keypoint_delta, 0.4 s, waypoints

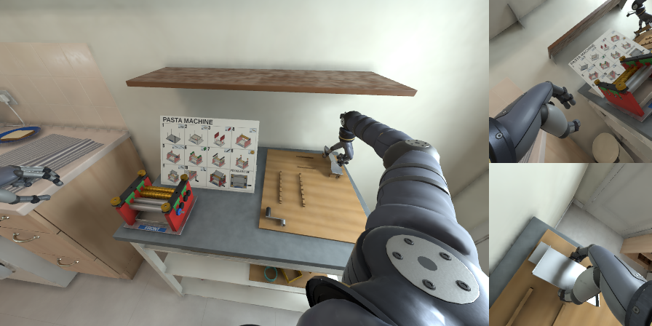R 428 497 645, -46 87 17, 86 48 -15, 61, tips 16 12 124, 24 89 125, 6 86 125, -10 40 61, -21 39 55. L -552 351 317, 25 84 47, -40 54 -75, 30, tips 15 -24 124, 24 -70 125, 6 -69 125, -10 -40 66, -22 -39 59. Base. Head -33 39. Camera 545, 0 63 78, 100 0 0

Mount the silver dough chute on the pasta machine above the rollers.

R500493500515508498486492503t500508499i500491500m499494500r500501496l500501497 L500500500498502496502498503t500500500i500500500m500501500r500500500l500500500 E501500
